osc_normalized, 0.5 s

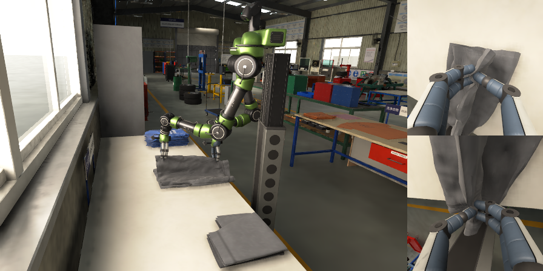R 206 -4 101, -11 32 -94, 31 -89 -34, 0, tips 0 -6 142, 12 7 144, -12 6 144. L 544 66 137, 0 38 -93, 37 -86 -35, 0, tips 0 5 141, 12 -9 145, -12 -8 144. Base. Camera 292 1637 746, 0 -96 -28, -100 -1 3

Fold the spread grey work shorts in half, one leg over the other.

[0.029, -0.094, -0.172, 0.147, 0.061, -0.022, 1.00, 0.000, 0.000, 0.000, 0.000, 0.000, 0.000, 0.000, 0.000, 0.000, 0.058, -0.170, -0.264, 0.158, 0.089, 0.025, 1.00, 0.000, -0.006, 0.000, 0.000, 0.000, 0.000, 0.000, 0.000, 0.000, 0.000, 0.000, 0.000]
